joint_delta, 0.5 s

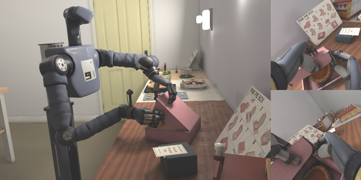R joints 13 17 -49 109 -67 -78 153, 558 -131 937, 98 18 -11, 20 -96 20, 1, tips 15 35 125, 20 53 126, 5 50 124, -12 45 120, -28 50 109. L joints 81 19 -82 102 44 -73 79, 558 -68 982, 7 -23 -97, -98 19 -11, 49, tips 15 -13 125, 21 -78 126, 4 -77 125, -12 -78 121, -28 -80 109. Torso joints 675. Base. Camera 873 -1203 1298, -36 91 -21, 93 36 -7

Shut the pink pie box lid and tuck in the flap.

R500501500501501501499529t500488500i500516499m500518501r500524502l500519500 L498500498498497501500485t499495500i500499500m500500500r500500500l500500500 B500500500
